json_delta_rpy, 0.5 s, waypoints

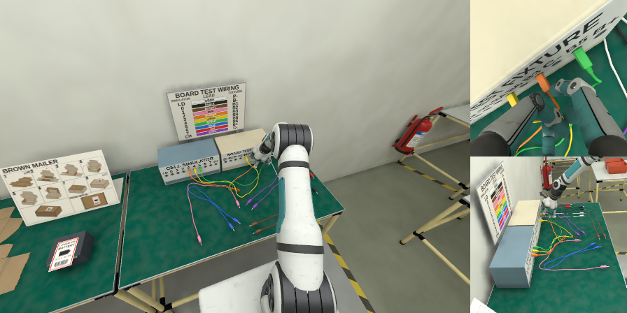R 774 -241 935, 50 0 -87, -87 0 -50, 39, tips 0 28 100, 9 2 142, 16 22 109, -16 22 108, -11 1 142. Base. Camera 21 158 1732, 69 -24 -68, -32 -95 0

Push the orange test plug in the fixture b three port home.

{"arm": {"position": {"x": -3.9, "y": 0.4, "z": 0.9}, "rotation": {"roll": 0.0, "pitch": -0.2, "yaw": 0.0}, "thumb": {"thumb_x": 0.0, "thumb_y": 0.5, "thumb_z": 0.0}, "index": {"index_x": 6.0, "index_y": -4.9, "index_z": 0.9}, "middle": {"middle_x": -0.4, "middle_y": -0.1, "middle_z": 0.4}, "ring": {"ring_x": 0.5, "ring_y": 0.2, "ring_z": -0.4}, "little": {"little_x": -5.8, "little_y": -4.8, "little_z": 0.6}}, "base": {"forward": 0.1, "left": 0.0, "turn_left": 0.0}}
